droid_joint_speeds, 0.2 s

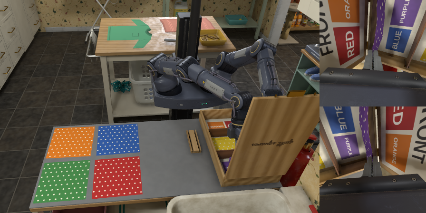R joints -26 73 5 23 -35 71 -60, 721 50 136, 42 0 -91, 91 0 42, 2. L joints -5 52 6 52 -32 57 -73, 720 174 136, 42 0 -91, -91 0 -42, 2. Torso joints 491. Base. Camera 1398 -355 946, -78 10 -62, 11 99 2

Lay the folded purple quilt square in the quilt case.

[0.07, 0.31, 0.00, -0.36, 0.02, -0.01, -0.11, 1.00, 0.06, 0.24, -0.01, -0.16, -0.01, -0.10, -0.03, 1.00, 0.000, 0.000, 0.000, 0.00]
